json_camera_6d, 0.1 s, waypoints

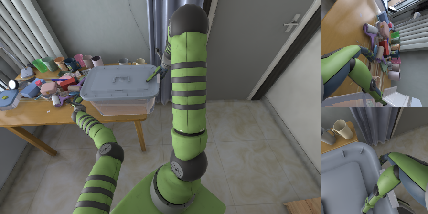R -52 -171 941, -65 64 41, 41 -16 90, 118, tips 15 -31 139, 23 111 143, 6 110 144. L -521 -96 978, 10 -75 65, 83 -29 -47, 118, tips 16 28 141, 23 -110 144, 6 -110 144. Camera 806, 0 -63 -78
{"right": {"position": [-0.052, -0.171, 0.941], "rotation": [-0.638, -0.753, 0.158, 0.413, -0.162, 0.896], "gripper": 0.118, "thumb": [0.015, -0.031, 0.139], "index": [0.023, 0.111, 0.143], "middle": [0.006, 0.110, 0.144]}, "left": {"position": [-0.521, -0.096, 0.978], "rotation": [-0.548, -0.589, -0.594, 0.830, -0.294, -0.474], "gripper": 0.118, "thumb": [0.016, 0.028, 0.141], "index": [0.023, -0.110, 0.144], "middle": [0.006, -0.110, 0.144]}}

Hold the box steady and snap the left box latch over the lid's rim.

{"right": {"position": [-0.054, -0.168, 0.943], "rotation": [-0.644, -0.750, 0.152, 0.418, -0.178, 0.891], "gripper": 0.112, "thumb": [0.013, -0.018, 0.144], "index": [0.024, 0.108, 0.145], "middle": [0.006, 0.110, 0.144]}, "left": {"position": [-0.524, -0.097, 0.975], "rotation": [-0.548, -0.589, -0.594, 0.830, -0.294, -0.474], "gripper": 0.118, "thumb": [0.015, 0.027, 0.141], "index": [0.023, -0.110, 0.144], "middle": [0.006, -0.110, 0.144]}}
